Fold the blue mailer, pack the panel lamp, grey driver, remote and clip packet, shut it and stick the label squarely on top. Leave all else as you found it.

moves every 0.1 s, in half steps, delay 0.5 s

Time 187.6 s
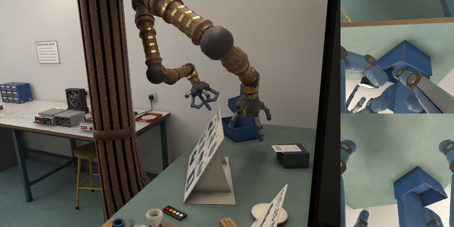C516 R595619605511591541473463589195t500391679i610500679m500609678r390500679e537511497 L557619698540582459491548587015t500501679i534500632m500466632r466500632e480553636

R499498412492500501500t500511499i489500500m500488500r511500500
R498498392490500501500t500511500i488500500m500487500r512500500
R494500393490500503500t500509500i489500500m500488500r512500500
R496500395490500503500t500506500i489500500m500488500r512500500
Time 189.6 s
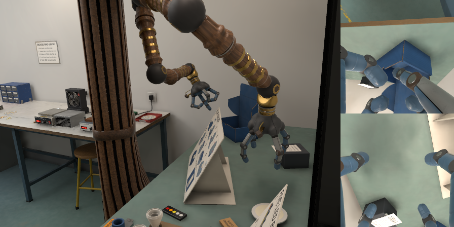C516 R588622519503599514474487596144t500417679i581500679m500581679r419500679e512488472 L557619698540582459491548587015t500501679i534500632m500466632r466500632e480553636

R471516407490500501500
R478528426
R482542442
R485554455
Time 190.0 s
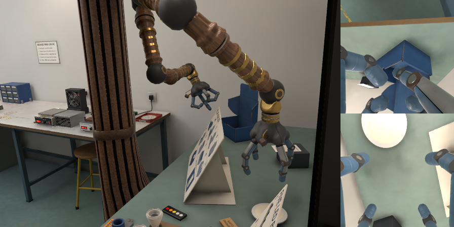C516 R583623493501600505473495596143t500419679i581500679m500582679r418500679e506485470 L557620698540582459491548587015t500501679i534500632m500466632r466500632e480553636

R489556467
R493536483
hold
hold
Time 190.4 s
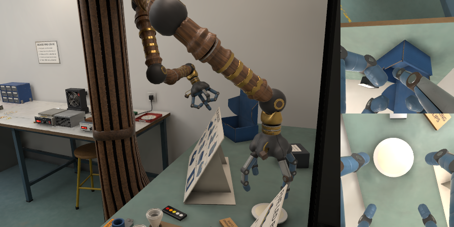C516 R578629474500600501472499596143t500419679i581500679m500582679r418500679e499489469 L557619698540582459491548587015t500501679i534500632m500466632r466500632e480553636

hold
hold
hold
hold
